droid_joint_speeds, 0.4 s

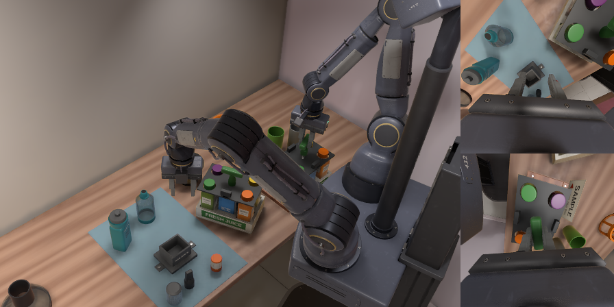R joints -7 16 -1 136 -36 36 -58, 299 -197 958, 0 -1 -100, 100 9 0, 19. L joints 5 39 12 95 -34 54 -31, 499 196 961, 0 0 -100, -84 -54 0, 46. Torso joints 575. Base. Camera -133 1028 2092, 37 -63 -68, -85 -53 4

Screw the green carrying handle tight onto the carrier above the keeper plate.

[0.00, 0.10, -0.05, 0.02, -0.10, -0.12, 0.09, 1.00, 0.00, 0.00, 0.00, 0.00, 0.00, 0.00, 0.00, 0.58, 0.000, 0.000, 0.000, 0.000]
